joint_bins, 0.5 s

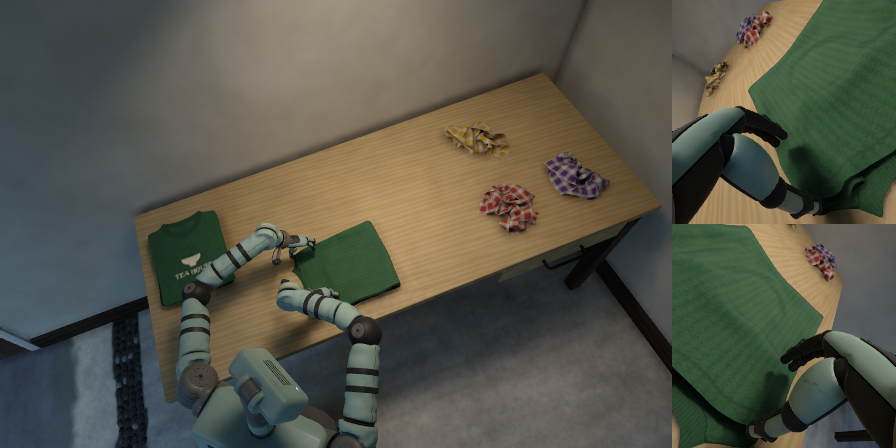R joints 118 16 -95 81 118 -118 173, 528 57 860, 0 0 -100, 71 -70 0, 68, tips 13 -1 104, 17 79 105, 3 79 105. L joints 78 55 -51 74 106 -70 5, 674 205 861, 0 0 -100, -71 70 0, 68, tips 12 1 104, 18 -80 105, 4 -79 105. Torso joints 151. Base. Camera 49 -342 2394, 43 27 -86, 39 -92 -9

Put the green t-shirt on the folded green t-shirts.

118 128 125 126 115 134 123 215 128 128 128 128 128 128 128 128 128 124 118 127 118 121 135 121 215 128 128 128 128 128 128 128 128 128 128 128 128 128
